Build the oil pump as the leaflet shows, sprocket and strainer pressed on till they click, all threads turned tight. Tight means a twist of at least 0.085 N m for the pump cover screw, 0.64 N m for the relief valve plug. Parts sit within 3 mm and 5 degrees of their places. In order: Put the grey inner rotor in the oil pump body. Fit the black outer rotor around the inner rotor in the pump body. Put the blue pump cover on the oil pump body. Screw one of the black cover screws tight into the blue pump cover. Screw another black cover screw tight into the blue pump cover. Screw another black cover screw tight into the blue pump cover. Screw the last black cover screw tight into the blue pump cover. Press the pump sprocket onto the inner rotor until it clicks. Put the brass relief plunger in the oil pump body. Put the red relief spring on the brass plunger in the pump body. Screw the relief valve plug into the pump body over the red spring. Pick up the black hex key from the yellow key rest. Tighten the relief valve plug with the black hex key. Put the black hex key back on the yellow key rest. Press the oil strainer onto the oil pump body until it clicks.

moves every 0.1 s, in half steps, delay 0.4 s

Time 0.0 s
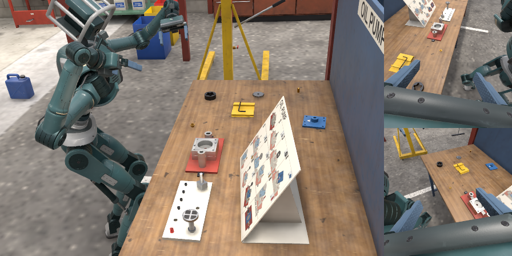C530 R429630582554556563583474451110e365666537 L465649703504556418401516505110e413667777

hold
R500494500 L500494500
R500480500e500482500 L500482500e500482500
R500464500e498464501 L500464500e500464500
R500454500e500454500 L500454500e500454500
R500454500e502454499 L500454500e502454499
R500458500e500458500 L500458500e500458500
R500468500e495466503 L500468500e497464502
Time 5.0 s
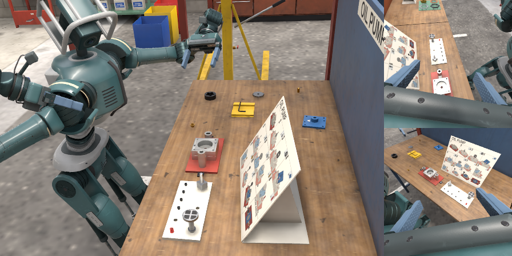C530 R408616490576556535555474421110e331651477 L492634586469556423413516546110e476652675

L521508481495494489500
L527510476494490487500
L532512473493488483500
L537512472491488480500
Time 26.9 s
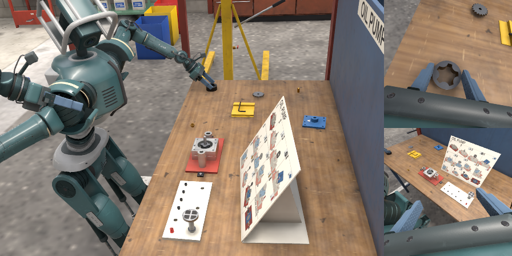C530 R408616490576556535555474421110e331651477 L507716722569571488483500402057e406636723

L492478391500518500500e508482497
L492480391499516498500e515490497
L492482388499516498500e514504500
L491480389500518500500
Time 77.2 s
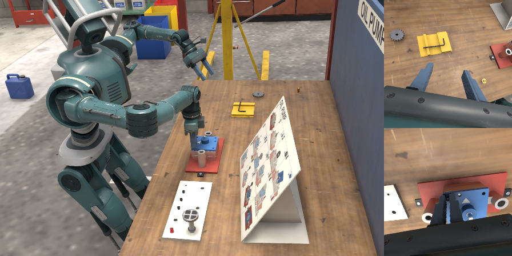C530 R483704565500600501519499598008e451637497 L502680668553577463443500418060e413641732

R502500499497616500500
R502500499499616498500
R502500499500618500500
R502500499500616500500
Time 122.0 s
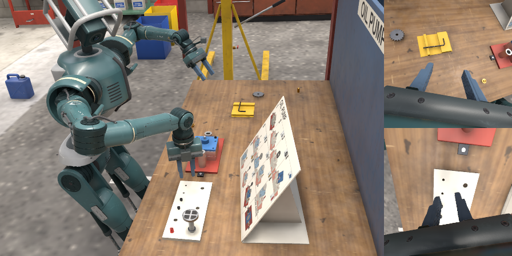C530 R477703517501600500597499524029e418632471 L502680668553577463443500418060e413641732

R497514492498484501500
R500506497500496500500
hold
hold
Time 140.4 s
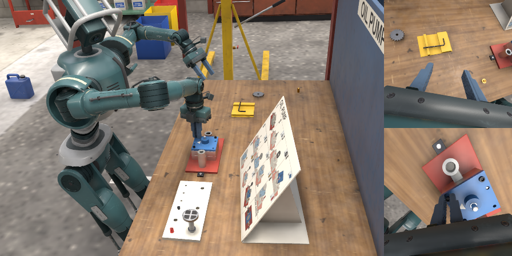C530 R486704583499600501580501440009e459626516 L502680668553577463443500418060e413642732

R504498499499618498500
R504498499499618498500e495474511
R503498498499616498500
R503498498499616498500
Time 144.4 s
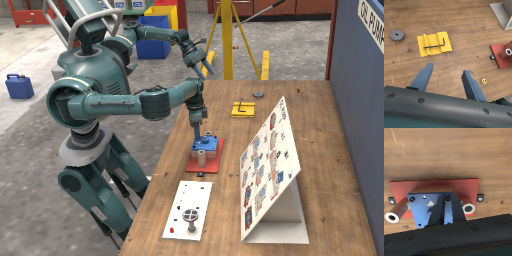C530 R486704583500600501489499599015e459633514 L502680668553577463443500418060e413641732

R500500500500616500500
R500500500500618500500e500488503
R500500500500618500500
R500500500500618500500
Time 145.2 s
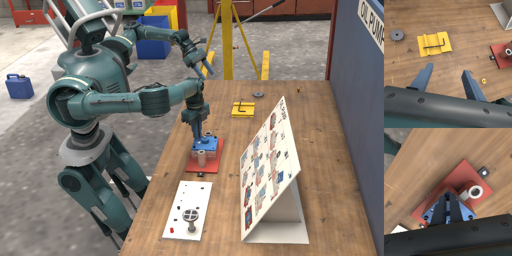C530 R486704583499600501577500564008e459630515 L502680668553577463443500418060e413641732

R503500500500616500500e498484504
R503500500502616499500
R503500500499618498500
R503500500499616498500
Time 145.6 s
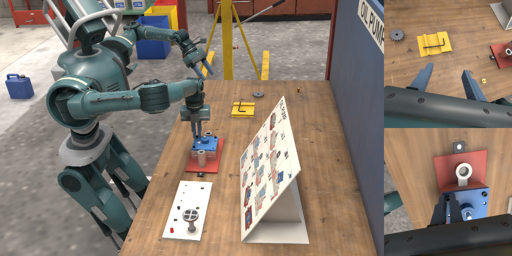C530 R486704583499600500598501480008e459628516 L502680668553577463443500418060e413642732

R504500499499616498500e498478511
R504500499499616498500
R504498499499616498500
R504498499499616498500
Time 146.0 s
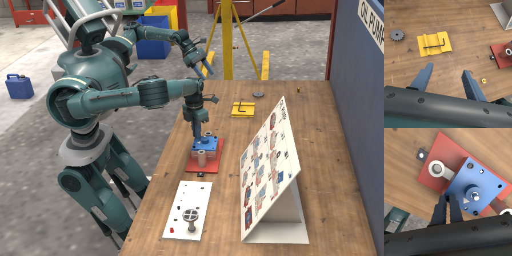C530 R486704583499600500546501411008e459625517 L502680668553577463443500418060e413642732

R504498499499616498500
R505498497499618498500
R505498497499618498500e494472516
R505498497499616498500
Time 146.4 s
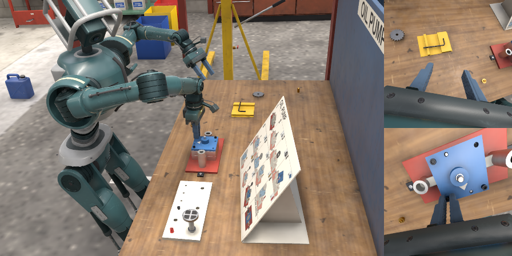C530 R486704583499600501461500408008e458621519 L502680668553577463443500418060e413642732

R505498497499610498500
R505498497497568500500
R502498496497524500500
hold
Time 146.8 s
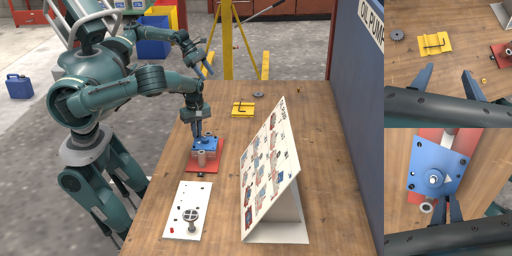C530 R486705584500600501404500472008e458616521 L502680668553577463443500418060e413642732

R502498496500500500500
hold
hold
R500500500500500500500
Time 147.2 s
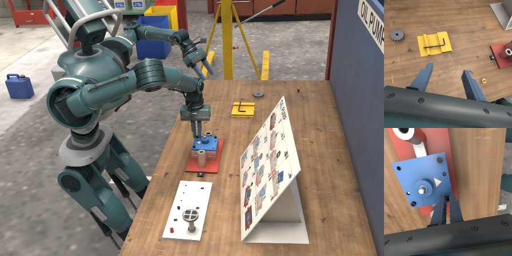C530 R486705584500600501401499514008e457613524 L502680668553577463443500418060e413642732

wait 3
R500498497499452498510
R502498496499406498506
R503498498500394500500
R502500499500392500500
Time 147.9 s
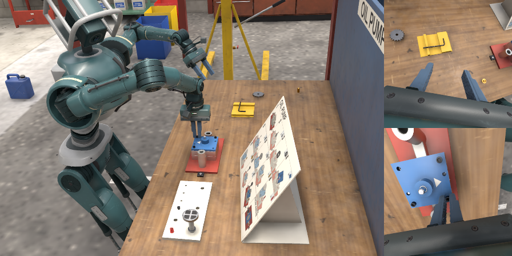C530 R486705584499600501401499514008e457613524 L502680668553577463443500418060e413642732

R500502500500392500500
R498500501500394500500
R500500500500394500500
R500500500500394500500
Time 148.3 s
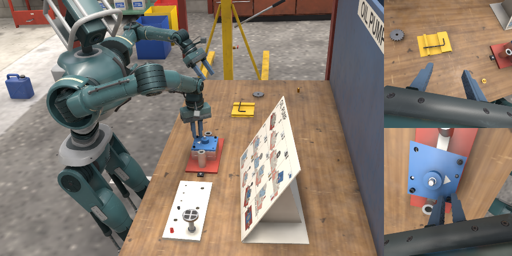C530 R486704583500600501408500460014e458617521 L502680668553577463443500418060e413642732

R500500500500392500500
R500500500500392500500e501510494
R500502500500390500500
R500500500500392500500
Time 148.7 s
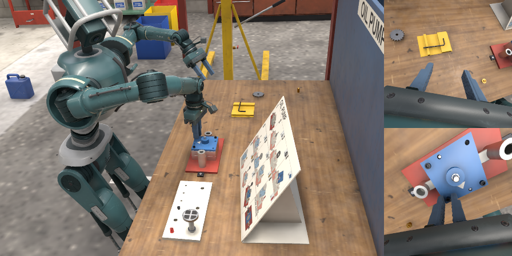C530 R486704583500600501467501406014e458621518 L502680668553577463443500418060e413642732

R500500500500392500500
R500500500500392500500
R498500501500392500500
R500500500500394500500
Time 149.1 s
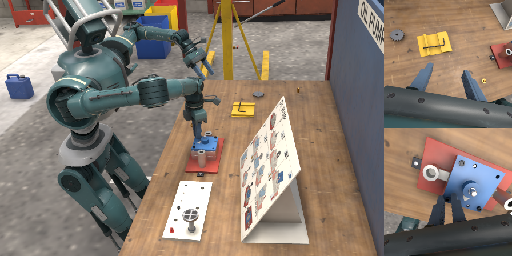C530 R486704583500600501547500412014e459624517 L502680668553577463443500418060e413642732

R500500500500392500500e500508497
R500500500501394502500
R500502500500392500500
R500502500500392500500
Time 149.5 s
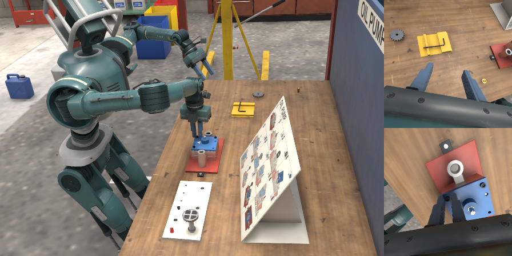C530 R486704583500600501597500474014e459628516 L502680668553577463443500418060e413642732

R500500500500392500500
R500500500500392500500e501504502
R498500501500390500500
R498500501500390500500
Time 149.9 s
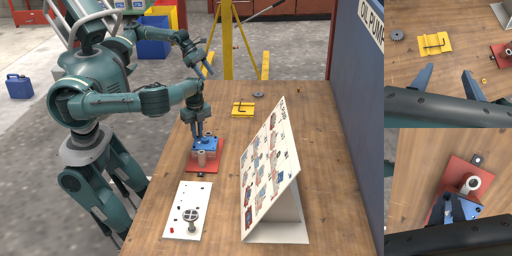C530 R486704583500600501585500553014e459630515 L502680668553577463443500418060e413642732

R500500500500392500500
R502500499500408500486
R500500500500484500500
R500500500500566500500e501492504
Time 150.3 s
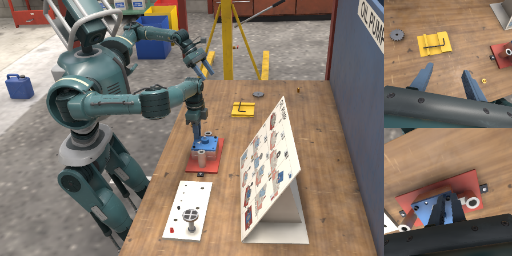C530 R486704583500600501519499598014e459632514 L502680668553577463443500418060e413642732

R500500500498604501500
R500500500498612501500
R500500500500612500500
R500500500499612498500e498486501
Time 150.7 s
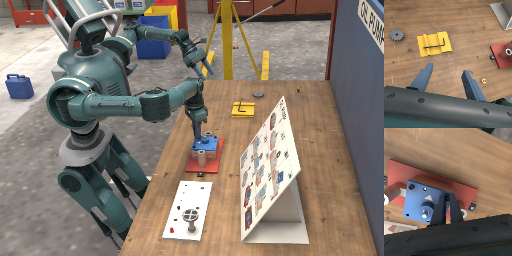C530 R486704583500600501468499595009e459634514 L502680668553577463443500418060e413642732

R500500500499612498500
R500500500500612500500
R500500500500610500500e499484506
R501500502500612500500
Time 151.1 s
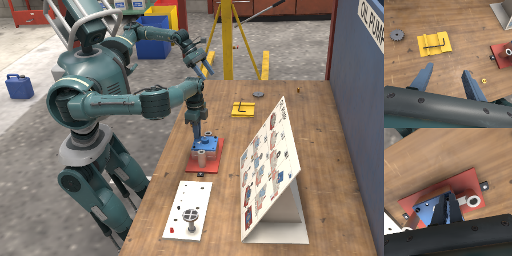C530 R486704583499600501546500589008e459632514 L502680668553577463443500418060e413642732

R501500502499612498500
R503500500499612498500
R503500500500612500500
R503500500500612500500
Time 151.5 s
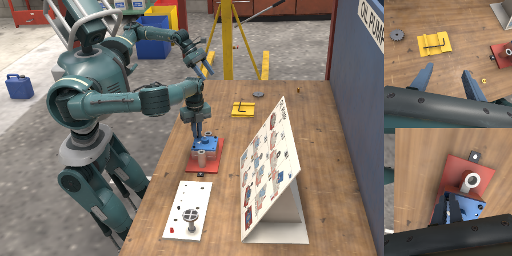C530 R486704583499600501597500523008e459629515 L502680668553577463443500418060e413642732

R503500500499612498500e497480507
R503500500499612498500
R503500500499610498500
R504498499499610498500
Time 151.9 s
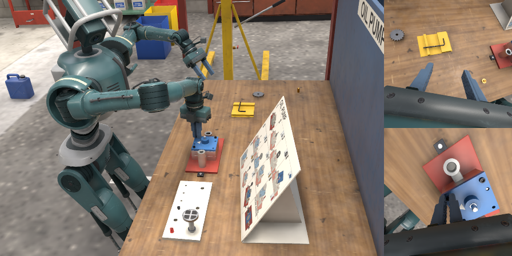C530 R486704583499600500582501443008e459627516 L502680668553577463443500418060e413642732

R504498499499612498500
R504498499499612498500e497476510
R503498498499610498500
R503498498499610498500
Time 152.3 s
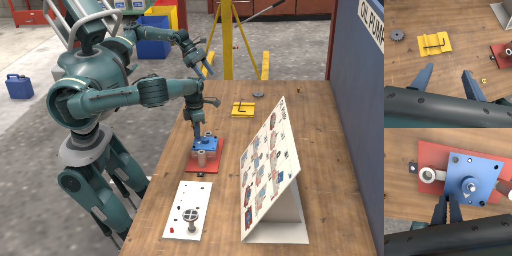C530 R486704583499600501511501401008e459624518 L502680668553577463443500418060e413642732

R503498498499612498500
R503498498499606498500
R503498498500566500500
R503498498500524500500e497490507
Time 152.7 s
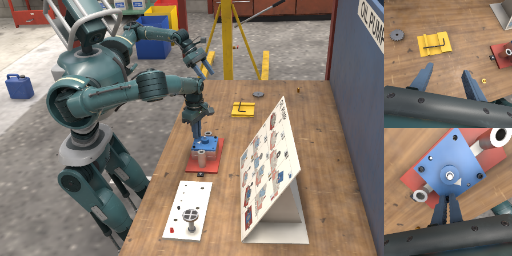C530 R486705583499600501433500426008e458619520 L502680668553577463443500418060e413642732

hold
hold
R503498498499502498512
hold
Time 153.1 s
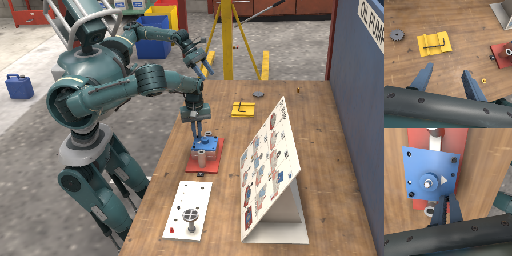C530 R486705583500600501401500485008e458616521 L502680668553577463443500418060e413642732

hold
R500500500
R500496500
R498480501
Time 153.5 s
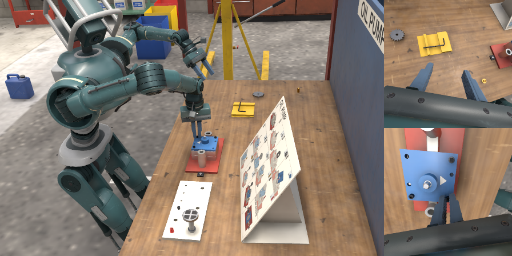C530 R486705583500600501401500488008e457615522 L502680668553577463443500418060e413642732

R499460498500494500500
R495452479501472502500
R492456457500446503500
R489474439498426501500
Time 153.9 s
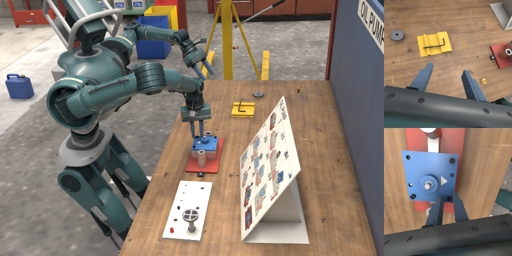C530 R486704583500600501401500488020e457615522 L502680668553577463443500418060e413642732

R486494432500414500503
R486506427501408502500
R486510424500406503500
R484512425498406501500
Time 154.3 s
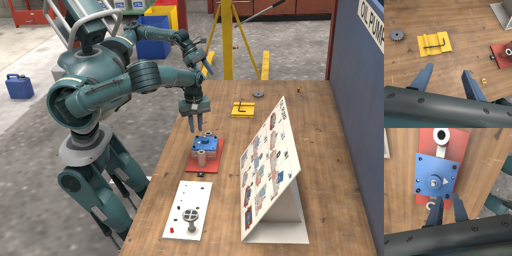C530 R485695578500600501405500467020e454612516 L502680668553577463443500418060e413642732

R486512427500406500500
R486512427500408500500e458516444
R486510427500408500503
R487510429498408501500
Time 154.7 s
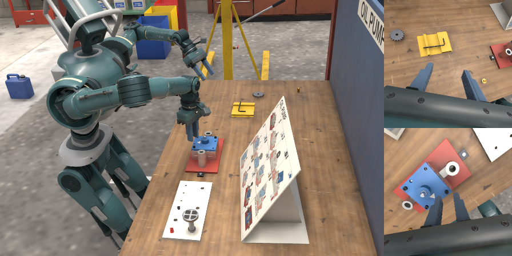C530 R482695562499600500447500415023e447616500 L502680668553577463443500418060e413642732

R487512426498406501500
R487510426501406502500
R486510427501406502500e447518459
R486512427500406500500e446514465
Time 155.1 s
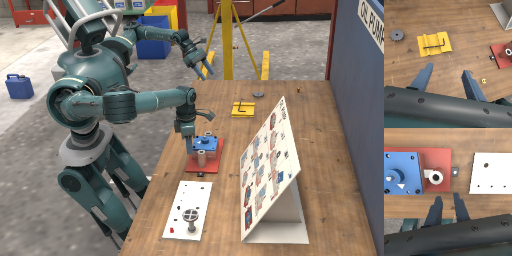C530 R479697546500600500515500401026e438620487 L502680668553577463443500418060e413642732

R486510427500406500503
R486510427500406500500
R487510429500408500504
R486512427500408503500
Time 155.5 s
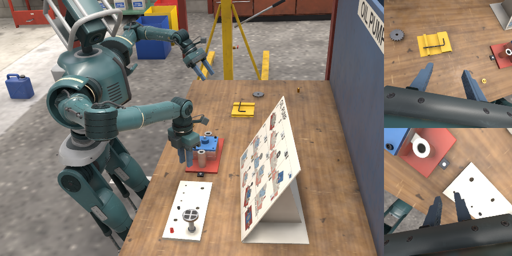C530 R476699529500600500576500435026e426625477 L502680668553577463443500418060e413642732

R488512428500408503504e453512482
R489512432500412500500
R489514442500424500500
R491518460498446501500
